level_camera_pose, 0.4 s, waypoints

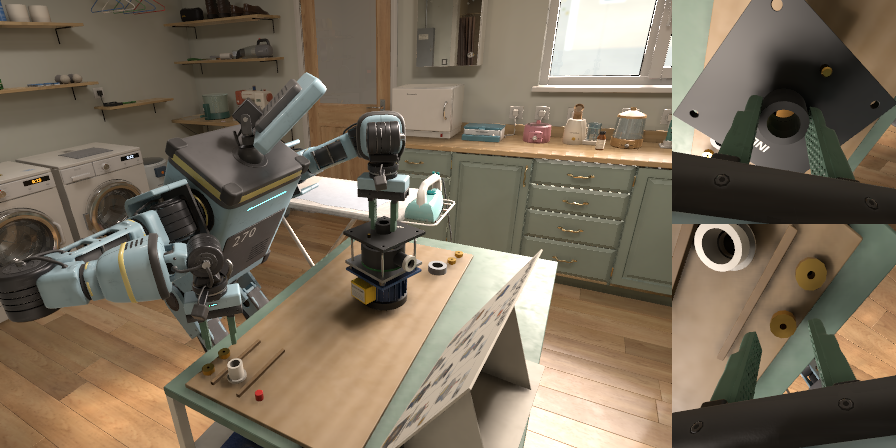R -277 573 729, 0 100 0, -97 0 -26, 42. L 96 394 908, 1 100 1, -92 0 39, 38. Base. Camera 633, -2 39 92, 100 5 0
R431643432500600500403500474042 L524599477501600501408500539038 B500500500

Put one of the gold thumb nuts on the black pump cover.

R431651433500600500403500474011 L524600486501600501408500539027
